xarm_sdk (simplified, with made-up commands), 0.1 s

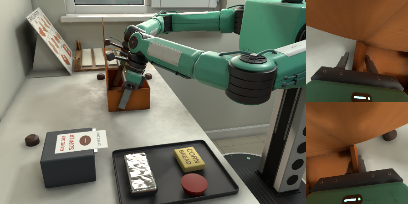R 701 -153 23, 41 -3 -91, -5 -100 1, 9. L 703 63 35, 36 0 -93, -6 -100 -2, 53. Base. Camera 798 869 421, -22 -87 -43, -97 24 2
right.set_servo_cartesian([701.4, -152.5, 23.0, 179.4, -24.2, -2.5])
right.set_gripper_position(71)
left.set_servo_cartesian([703.3, 63.2, 34.8, -178.7, -20.8, -3.8])
left.set_gripper_position(406)
base.move(0.0, 0.0, 0.0)

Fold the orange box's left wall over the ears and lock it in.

right.set_servo_cartesian([700.7, -151.4, 11.0, 179.0, -24.5, -2.3])
right.set_gripper_position(57)
left.set_servo_cartesian([707.8, 67.8, 31.6, -177.7, -23.5, -4.0])
left.set_gripper_position(405)
base.move(-0.1, 0.0, 0.0)
